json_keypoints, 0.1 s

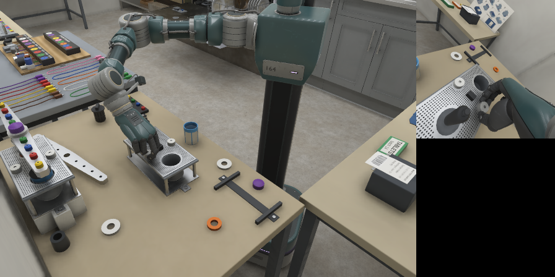R 503 -270 887, -1 0 -100, 23 97 -1, 16, tips 14 31 123, 24 61 125, 6 62 125, -10 40 64, -21 40 58. Base. Camera 1062 175 1458, -73 -33 -60, -40 91 -1
{"arm": {"points": [504.6, -269.6, 1006.7, 498.6, -287.7, 886.9, 507.0, -252.5, 886.6], "thumb": [14.0, 30.6, 123.4], "index": [24.3, 61.2, 125.0], "middle": [5.8, 62.3, 124.9], "ring": [-9.7, 40.5, 64.3], "little": [-21.0, 39.5, 58.0]}, "base": [0.0, 0.0, 0.000]}

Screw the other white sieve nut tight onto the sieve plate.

{"arm": {"points": [503.2, -270.2, 1006.2, 496.0, -278.4, 886.3, 508.4, -262.3, 886.1], "thumb": [18.8, 60.9, 110.9], "index": [21.3, 45.7, 118.9], "middle": [5.2, 47.0, 117.7], "ring": [-9.7, 40.4, 61.4], "little": [-20.8, 39.5, 55.8]}, "base": [0.1, 0.0, 0.000]}
